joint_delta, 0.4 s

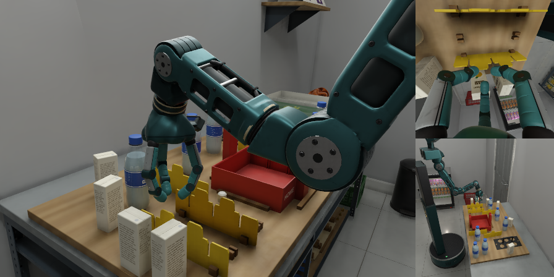R joints 23 17 100 -11 -92 -152, 452 -154 144, -10 21 -97, -60 77 23, 27, tips 0 -22 152, 19 11 152, -19 11 152. Torso joints 800. Base. Camera 265 352 434, 22 -92 -32, -97 -24 3

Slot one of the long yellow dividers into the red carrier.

R495497490508513489501t500500500i500500500m500500500
